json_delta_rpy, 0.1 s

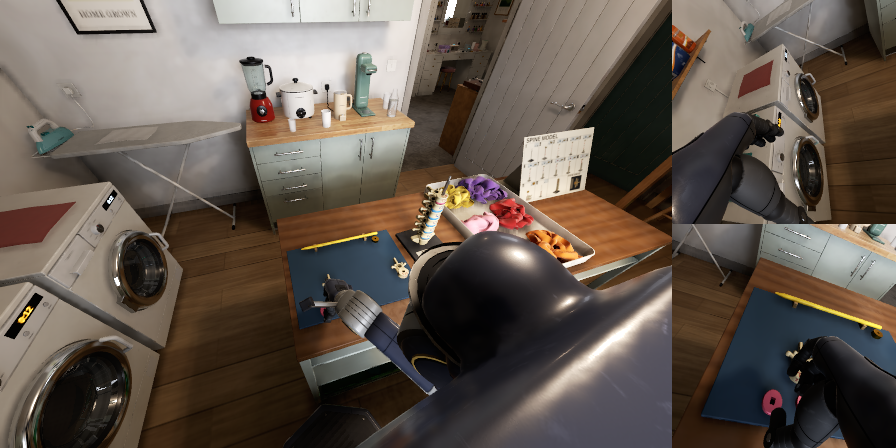R 344 -222 903, 17 23 -96, 80 -60 0, 25, tips 16 19 107, 16 75 108, 6 43 74, -10 40 66, -22 39 60. L 494 348 1274, 0 0 -100, -100 0 0, 96, tips 15 12 123, 21 -106 124, 4 -106 125, -13 -107 122, -28 -104 102. Base. Head -40 45. Camera 94 -52 1536, 54 -46 -70, -64 -76 0

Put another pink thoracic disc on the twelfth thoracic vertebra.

{"right": {"position": {"x": 0.9, "y": 0.9, "z": -2.7}}}
